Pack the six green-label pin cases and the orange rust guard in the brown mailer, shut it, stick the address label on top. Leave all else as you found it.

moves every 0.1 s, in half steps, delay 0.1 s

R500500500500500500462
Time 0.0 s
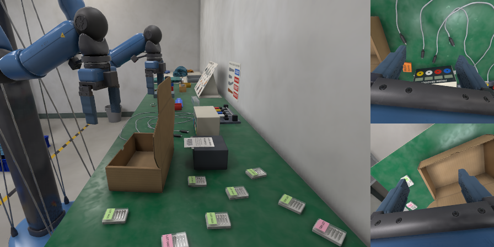C520 R444547386500600500528500596094e369513403 L466548480500600500528500596094e394515505

R491494473499496493500
R479484433498488480500
R469476404498484472500
R464474392497482470500
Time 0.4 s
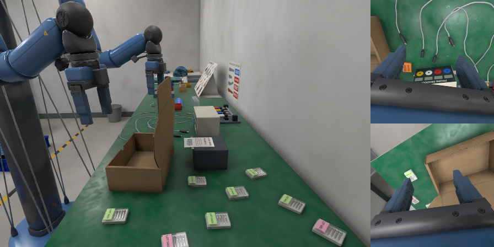C520 R441545377510600500522498597068e365515401 L467549481500600500528500596094e394515505

R465474394494482470500
R469474398493484471500
R478482428494490478500
R493492471496496490500
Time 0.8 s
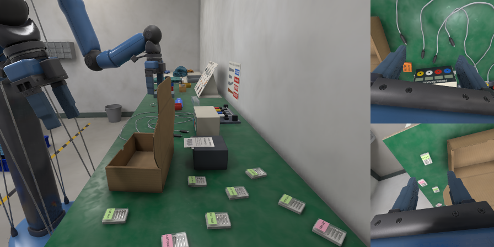C520 R433539353533594499509498600056e355517397 L466548480500600500528500596094e394515505

R500498497
hold
hold
R529496487502494496500
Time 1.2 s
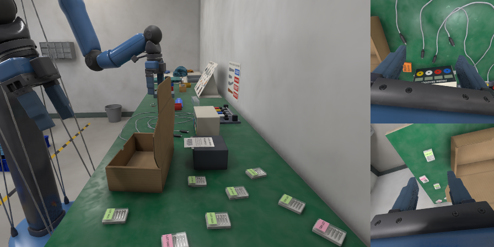C520 R433539352534594498508499600056e355517397 L466549481500600500528500596094e394515505

R574490465502486487500
R601484451501480483500
R610484448499478482500 L501500499
R611482450501480480500
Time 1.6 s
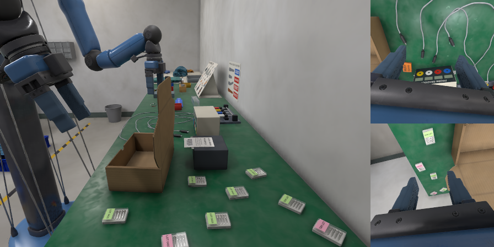C520 R452536343544590504494498600056e368511387 L466548480500600500528500596094e394515505

R610480451501480480500
R607480451500480479500
R604480451500480479500
R577484462499484484500
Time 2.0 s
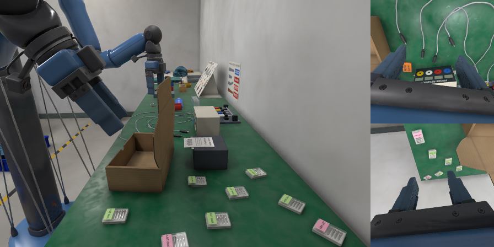C520 R476533332555582513478499598056e383499374 L466548480500600500528500596094e394515505

R533492483
R506498497
hold
hold
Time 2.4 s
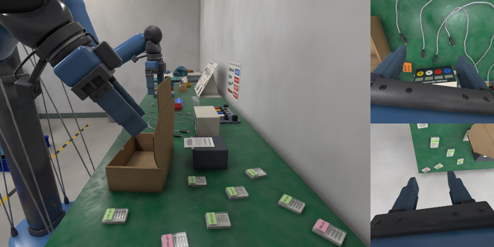C520 R481532330557581514475500597056e386496371 L466548480500600500528500596094e394515505

hold
hold
B500496505
B500489514
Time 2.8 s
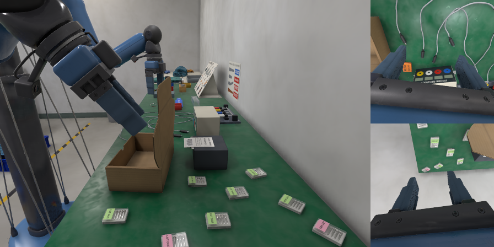C520 R481532330557581514475500597056e386496371 L466548481500600500528500596094e394515504

B501481524
B501474532
B501467539
B501461546
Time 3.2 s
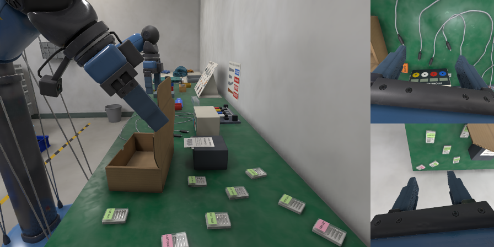C520 R491531334556581520466500594056e392496366 L462548483500600500518500598094e388515499

B502456553
B503452559
B504448564
B504445568
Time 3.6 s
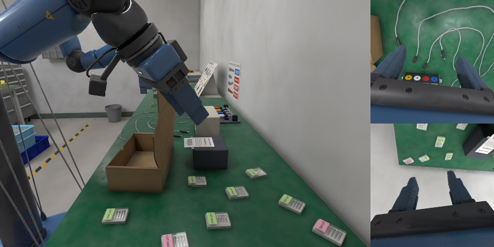C520 R508531343551581530450500586056e405496357 L452548484500600500500500600094e377515487

B504443570
B504442571
B504442571
B504443571
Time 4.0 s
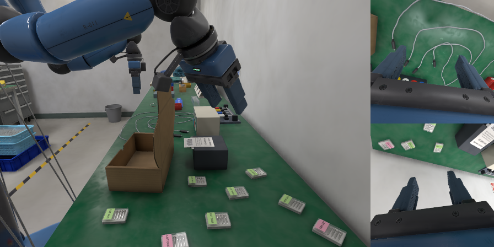C520 R527531359544581540432500573056e423496350 L442548484500600500478500598094e367515471

B504445569
B503448565
B503451561
B503455556
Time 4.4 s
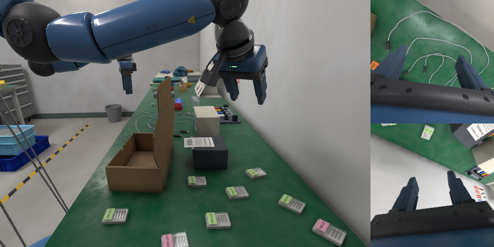C520 R540532377534581548418500558056e441496347 L432548482500600500459500591094e361515454

B502460549
B501466541
B501472534
B500479526
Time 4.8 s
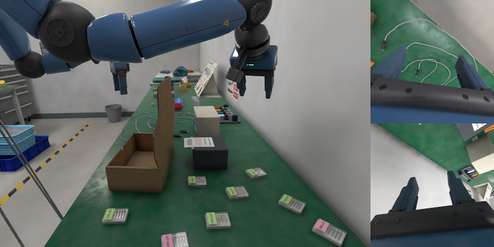C520 R548532389528581552412500547056e453496347 L426548479500600500447500585094e360515442

B500487518
B500494508
hold
hold
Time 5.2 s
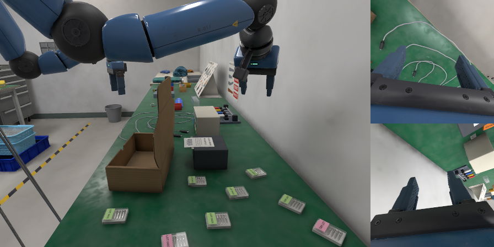C520 R549532393526581553410500544056e456496347 L424548479500600500444500583094e360515439

hold
hold
hold
R501502499 L501500499
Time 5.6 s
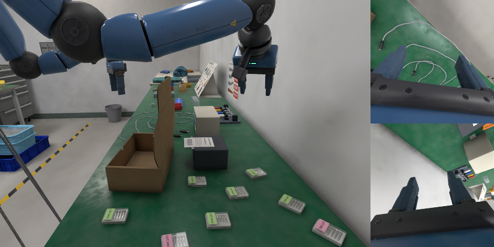C520 R549532393526581553410500544056e456496347 L424548479500600500444500583094e359515439

R500510500e500510500 L500510500e500510500
R499524501e500526500 L499526501e500526500
R499538501e500538500 L499540501e499538499
R500548500e499542499 L500548500e499542499
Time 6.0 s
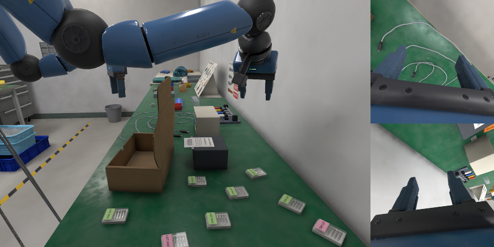C520 R549536393526581553410500544056e456499347 L424553479500600500445500583094e359518439

R500548500e499542499 L500548500e499542499
R500544500e500542500 L499544499e499540499
R500538500e500540500 L499538499e500540500
R499536499e500540500 L500536500e500540500
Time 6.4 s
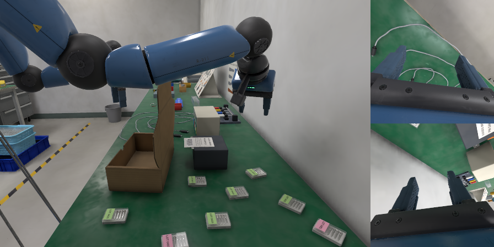C520 R549548393526581553410500544056e455510347 L424564479500600500444500583094e359529439

R500536500e500540500 L500536500e500540500
R500538500e500540500 L500540500e500540500
R500536500e500540500 L500536500e500540500
R500526500e503538500 L500526500e503538503
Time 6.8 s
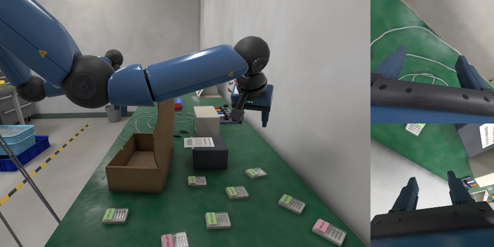C520 R549556393526581553410500544056e455519347 L424573479500600500444500583094e359538439

R500512500e503522500 Le503522503
hold
R499498499
L499502499
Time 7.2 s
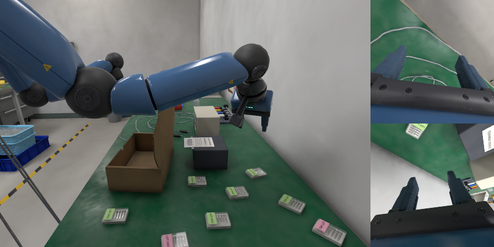C520 R549557393526581553410500544056e456522347 L424574479500600500445500583094e360541439

hold
R502504496500502500518
R514526471500512500500
R527552440500524500500
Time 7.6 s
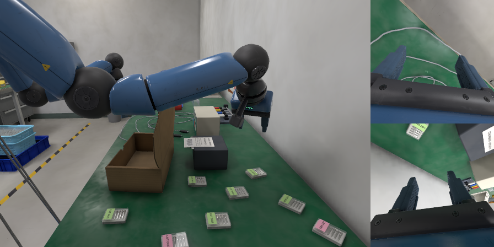C520 R550560390528581552412500547056e455523346 L424574479500600500444500583094e360541439

R536566421501532499500
R539570413500534497500
R539570413502534496500
R538570414504536496500
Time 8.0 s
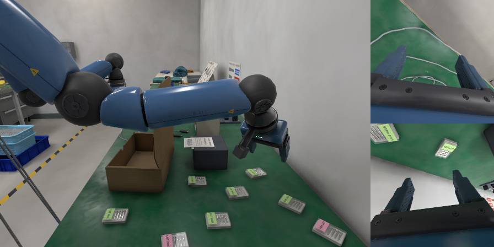C520 R558575372541580544426501567074e454524340 L424574479500600500445500583094e360541439

R538570414504534496500
R538568420504530496500
R524564449502520496500
R508556482500510497500
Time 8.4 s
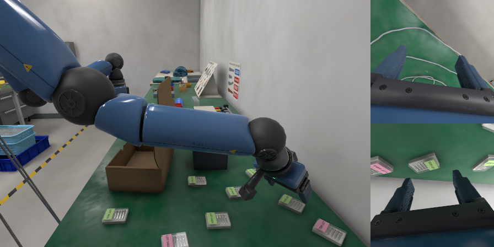C520 R565589357551577538441500581074e458521336 L424574479500600500444500583094e360541439

R501532499
R499510501 L499500501
hold
hold
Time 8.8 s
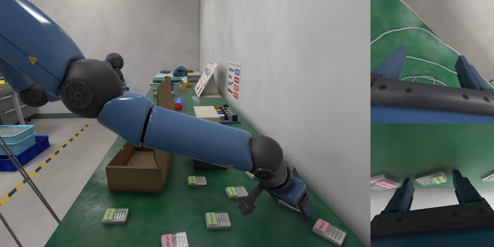C520 R565595356553577536443500582074e461518335 L424574479500600500445500583094e360541439

hold
hold
R500498500500500500474
hold
hold
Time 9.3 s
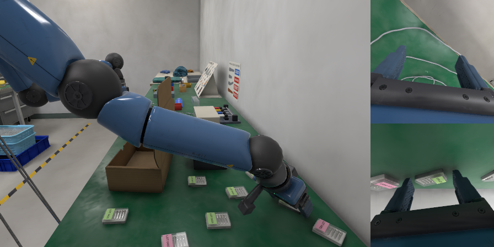C520 R566595356553577536443500582073e461519335 L424574479500600500445500583094e360541439

R500500500
hold
hold
R499486501
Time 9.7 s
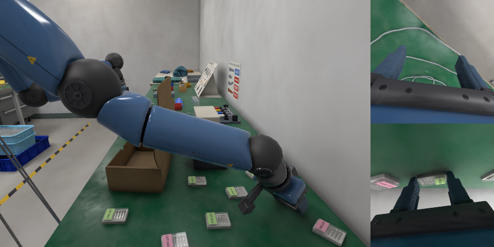C520 R565595356553577536443500582052e461518335 L424574479500600500445500583094e360541439

R494454500501500501495
R479434495500502503500
R447446486497504506500
R419464482497506508500
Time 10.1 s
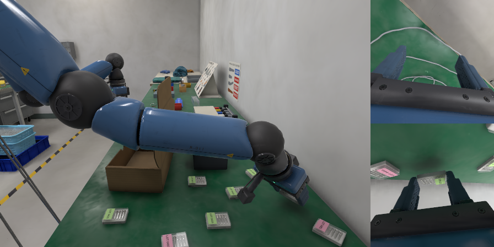C520 R562585355552578535444500583052e450528335 L424574479500600500444500583094e360541439

R403472477497508511500
R392474474495508513500
R387474474495508513500
R385472472495510513500
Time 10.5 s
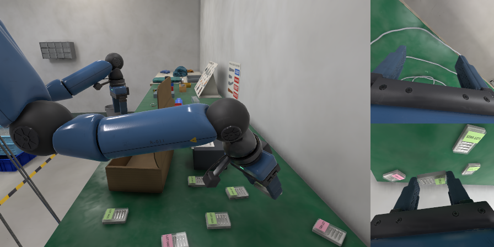C520 R540578350548583529450498586052e430539335 L424574479500600500444500583094e360541439

R384472473495510513500
R384476473494510514500
R384478473494510514500
R382478475494510514500
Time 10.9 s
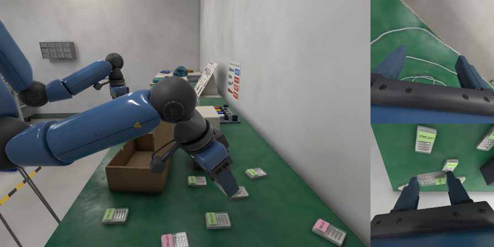C520 R514572344542588522457498590052e411544335 L424574479500600500444500583094e360541439

R382478478491510514500
R382480483490512512500
R384488506491514508500
R389498536490516504500
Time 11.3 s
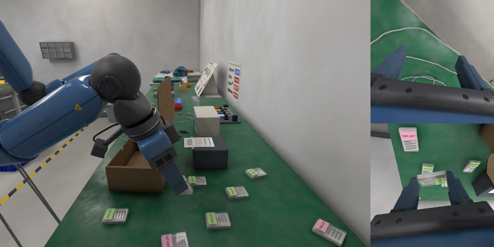C520 R488567340536592512466501594052e391545336 L424574479500600500444500583094e360541439

R412504564493518498500
R441506587496518493500
R466506602501518489500
R486508613502518485500
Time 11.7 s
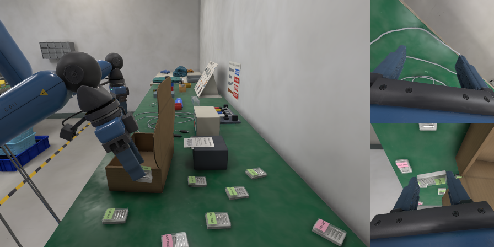C520 R471567356540592502480507598052e378543328 L424574479500600500444500583094e360541439

R500514616505518482500
R507526618507518480500
R513538615507518480500
R522546613508518479500
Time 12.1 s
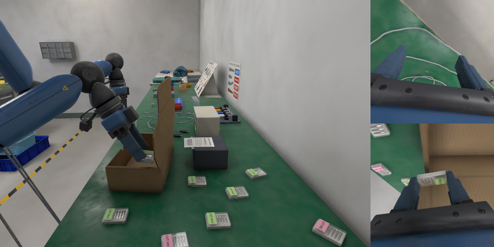C520 R471570377551586498494506600052e386544325 L424574479500600500445500583094e360541439

R524560600508516482500
R523578579508512485500
R517580552506506489500
R507566523
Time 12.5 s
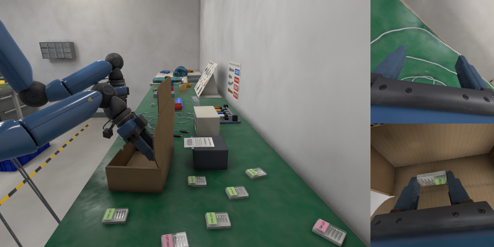C520 R477586400563577494508501600052e397545336 L424574479500600500444500583094e360541439

R500546503501500499500
hold
R499506499
hold
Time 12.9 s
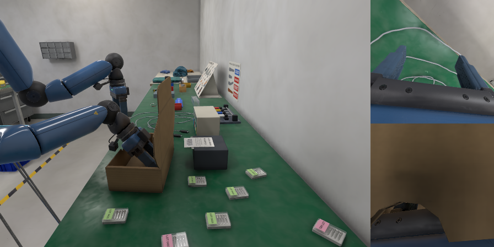C520 R477593401564576495508500600052e397545336 L424574479500600500445500583094e360541439

hold
hold
R500500500500500500514
hold
R500498500
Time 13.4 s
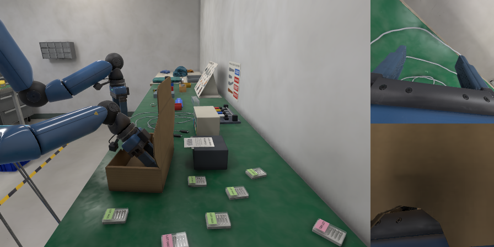C520 R477594401564577495508500600052e397545336 L424574479500600500444500583094e360541439

hold
hold
hold
R500494500
R499456496500500503500
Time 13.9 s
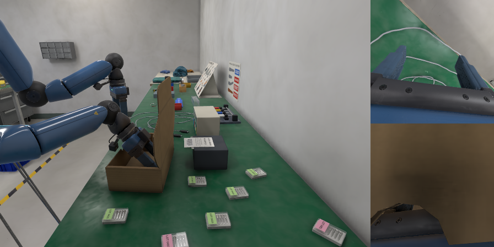C520 R477593401564577495508500600066e397545336 L424574479500600500445500583094e360541439

R499414487500498506500
R495410450498496510500
R488428410496494517500
R487446388498494521500
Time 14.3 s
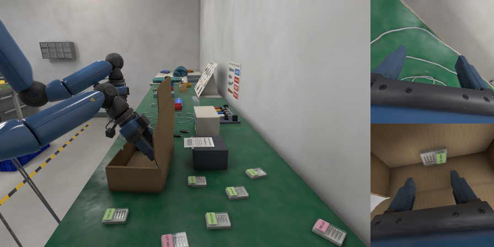C520 R476577393559580496506501600066e393545331 L424574479500600500445500583094e360541439

R488458381500494524500
R489474378502494523500
R487488376502494523500
R490492376502494523500
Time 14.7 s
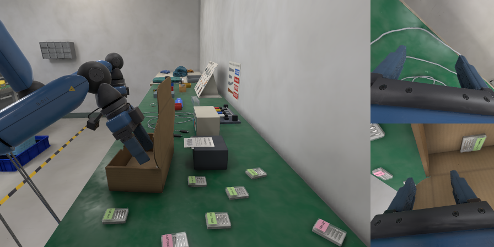C520 R474570371546589499501500600066e385544327 L424574479500600500445500583094e360541439

R497492378503494521500
R529500389505496520500
R567512407505498517500
R598530441502500514500
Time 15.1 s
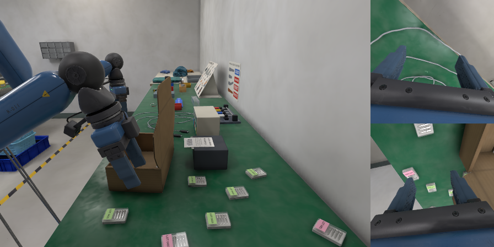C520 R477569342530595506496495600066e389545336 L424574479500600500444500583094e359541439

R614544480499502511500
R614552507495502510500
R611554521492502510500
R605558529493502507500
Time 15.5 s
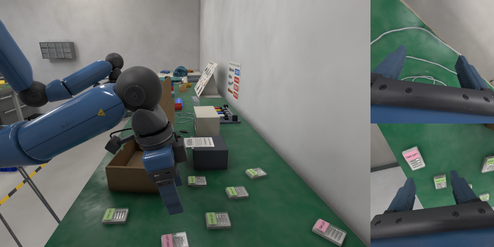C520 R501579339521598505497496600066e414543336 L424574479500600500445500583094e360541439

R599562529494504505500
R566564519496502504500
R524564505
R500544500499500499500
